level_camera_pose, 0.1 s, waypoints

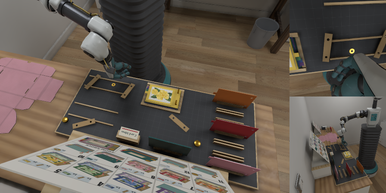R -96 631 543, 70 53 48, -50 84 -22, 13, tips 15 33 124, 24 60 126, 6 61 125, -10 40 66, -22 39 60. Base. Camera 725, -2 85 53, 100 3 0
R476658386570553548450584478013t500500500i500500500m500500500r500500500l500500500 B500500500

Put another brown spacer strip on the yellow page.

R476659384570553548450584479013 B499502499
